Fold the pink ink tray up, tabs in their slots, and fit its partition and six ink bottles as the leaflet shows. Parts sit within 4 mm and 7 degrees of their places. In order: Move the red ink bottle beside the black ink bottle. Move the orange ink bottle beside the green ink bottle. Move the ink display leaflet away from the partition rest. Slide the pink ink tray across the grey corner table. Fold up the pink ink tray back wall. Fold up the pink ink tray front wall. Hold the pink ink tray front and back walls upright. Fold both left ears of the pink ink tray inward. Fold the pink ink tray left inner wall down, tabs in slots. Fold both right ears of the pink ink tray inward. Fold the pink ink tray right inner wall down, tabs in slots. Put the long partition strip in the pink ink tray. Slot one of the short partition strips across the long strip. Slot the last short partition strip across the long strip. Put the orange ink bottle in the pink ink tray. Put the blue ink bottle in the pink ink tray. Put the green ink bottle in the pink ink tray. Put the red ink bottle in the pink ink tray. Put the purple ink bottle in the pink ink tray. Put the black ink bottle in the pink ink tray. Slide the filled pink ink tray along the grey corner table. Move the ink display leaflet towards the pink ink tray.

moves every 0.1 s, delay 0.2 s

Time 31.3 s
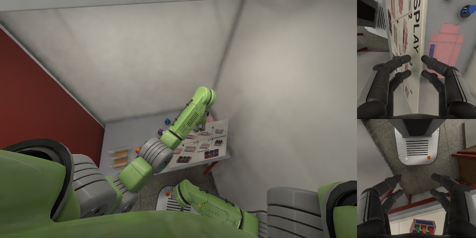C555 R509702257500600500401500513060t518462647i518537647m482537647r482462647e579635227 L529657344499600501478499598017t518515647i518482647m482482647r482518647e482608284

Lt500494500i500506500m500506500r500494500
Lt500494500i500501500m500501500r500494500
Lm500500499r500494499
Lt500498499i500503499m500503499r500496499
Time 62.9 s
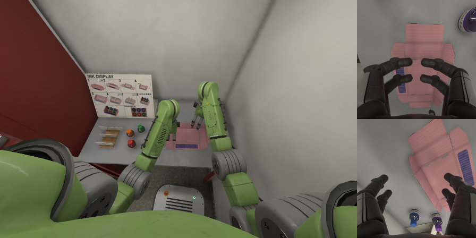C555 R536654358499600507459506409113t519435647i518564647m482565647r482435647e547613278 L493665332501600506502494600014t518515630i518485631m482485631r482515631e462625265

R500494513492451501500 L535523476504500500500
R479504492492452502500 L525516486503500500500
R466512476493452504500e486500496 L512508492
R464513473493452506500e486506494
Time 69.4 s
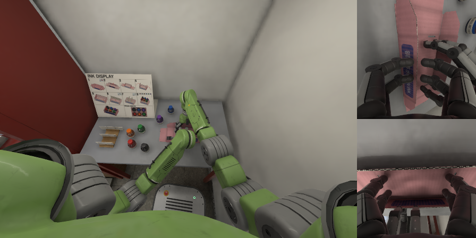C555 R515675347500596473600500498116t518434646i518566646m482565647r482435647e537609291 L509672334501588547501453588012t518515630i518487630m482487630r482515630e456638253

R502511496 L500490487491500500500m500498501
Rt501505501i500489502 L500485485488500500500i500499501m500498501
L496482488486500500500
R501510496 L474484500484500501500
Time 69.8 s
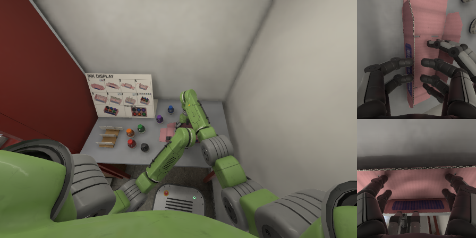C555 R515675347499596473600500498115t518434647i518566647m482565647r482435647e537609290 L509670330501591540501460591013t518515630i518486630m482486630r482515630e457637253

R501507497i500489503 L450488512482500501500
R501498498 L439495523480500501500
R501486499i500489503 L442500529481500500500
R501471500 L461498529486500501500
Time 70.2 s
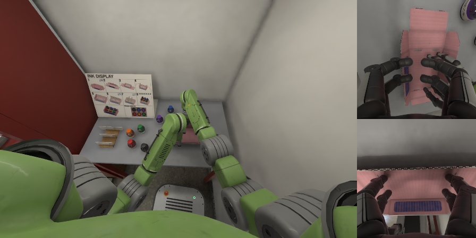C555 R515675346500596472600500498115t519434647i518565646m482565647r482435647e537609290 L496664331501598519501481598014t518515630i518486631m482485631r482515630e459632257

R501460500500503500500t499498499i500504499 L482493522491500501500
R500466495503519498500t499496499i500508498 L495492511496500501500
R501477492505537496500i500509498
R508488492505547496500
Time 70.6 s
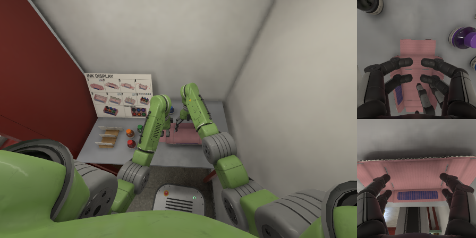C555 R515663345499596472600500495103t519438647i518558649m482565647r482435647e538603289 L482663340501600500502500600014t518515630i518486631m482485631r482515630e461624268

R515494496504548498500
R519501497503548499500e516520481
R519504496502549500500
R518506493501549502500
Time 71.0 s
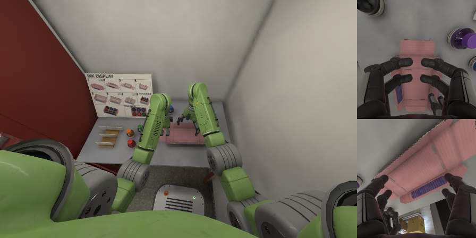C555 R518659344488598484576499435113t518435647i518565647m482565647r482435647e542609281 L482662341500600500501500600014t518515630i518486631m482485631r482515630e461623270

R516507490500547503500
R511507489499540504500
R506505490499530503500
R502503494499516502500
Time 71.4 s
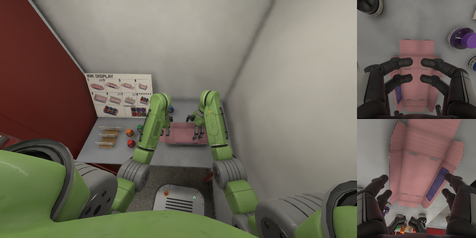C555 R525661342478598497519501402113t518435647i518565647m482565647r482435647e548620271 L482662340500600500501500600014t518515630i518486631m482485631r482515630e461623270

L500500500
hold
hold
R500500499500500500500
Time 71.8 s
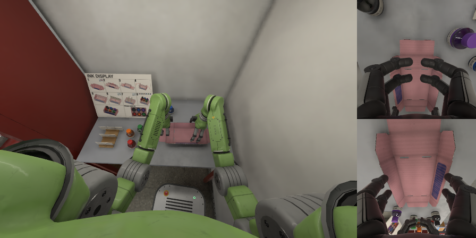C555 R526662340475597501498500400113t518435647i518565647m482565647r482435647e550625266 L482662341500600500501500600014t518515630i518486631m482485631r482515630e461623270

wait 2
L500499498
hold
R500499499
L500500499
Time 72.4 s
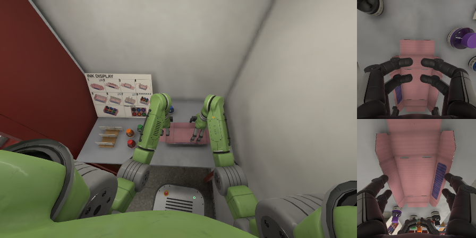C555 R526663340475597501498500400113t518435647i518565647m482565647r482435647e550625266 L482662340500600500501500600014t518515630i518486631m482485631r482515630e461623270

hold
Rt500513501i500489501m500506499r500495499
Rt500528504i500482503m500513496r500487496
Rt500528503i500482502m500513496
Rt500527500i500482501m500512496r500489497
Rt500526497i500482500m500508497r500492498
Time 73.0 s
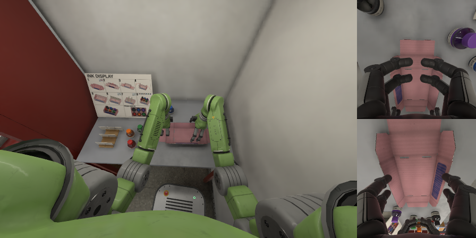C555 R526662340475597501498500400093t518447649i518556648m482570646r482431646e550624266 L482662340500600500501500600014t518515630i518486631m482485631r482515630e461623270

Rt500521496i500483499m500507497r500494498
Rt500514496i500484498m500507497r500493497
Rt500506498i500485498r500493497
Rt500501500i500487499m500505498
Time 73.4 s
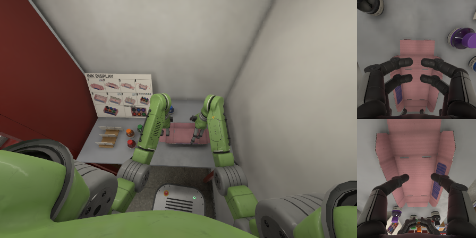C555 R526662340475597501498500400037t518481648i518535649m482582641r482418642e550624266 L482662340500600500501500600014t518515630i518486631m482485631r482515630e461623270

Rt500499501i500489499m500505498r500495498
Rm500505498r500495498
hold
hold
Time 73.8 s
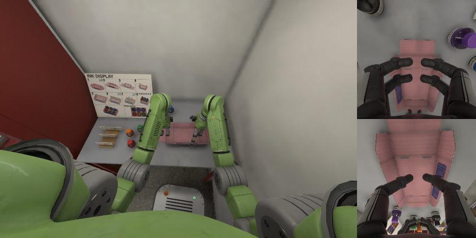C555 R526663340475597501498500400017t518486646i518519647m482590638r482411639e550624266 L482662340500600500501500600014t518515630i518486631m482485631r482515630e461623270

Ri500499500r500500499
Rr500499499
R500500500r500500499
hold
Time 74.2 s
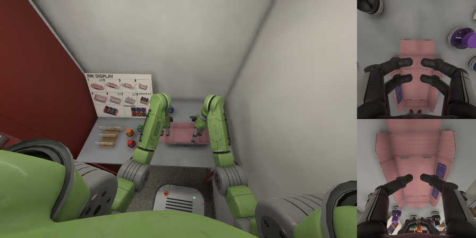C555 R526663340475597501498500400013t518486646i518515647m482593637r482407637e550624266 L482662340500600500501500600014t518515630i518486631m482485631r482515630e461623270

Rr500501500
hold
hold
Lt500502502i500497502m500498502r500502502
Lt500514511i500485511m500486511r500514511
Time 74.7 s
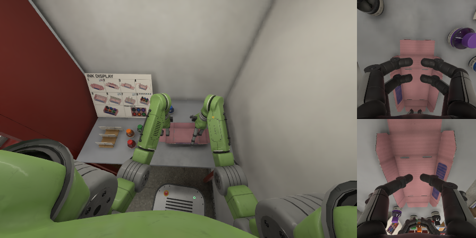C555 R526663340475597500498500400013t518486646i518515647m482593637r482408637e550624267 L482662340500600500501500600014t518515630i518486631m482485631r482515630e461623270

Lt500533518i500464518m500464518r500536518
Lt500547514i500452514m500452514r500548514
Lt500541506i500456505m500456505r500544505
Lt500527499i500472498m500472498r500528498
Lt500513498r500513498
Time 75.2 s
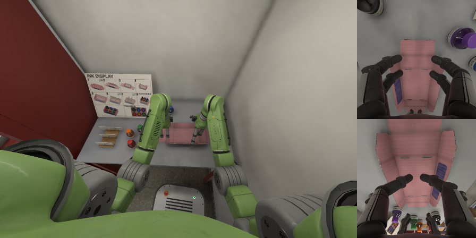C555 R526663340475597501498500400013t518486646i518515647m482593637r482408637e550624267 L482662340500600500501500600076t518546648i518454648m482454649r482546648e461623270

hold
hold
R501509499 L500502500
R501520499 L500504501
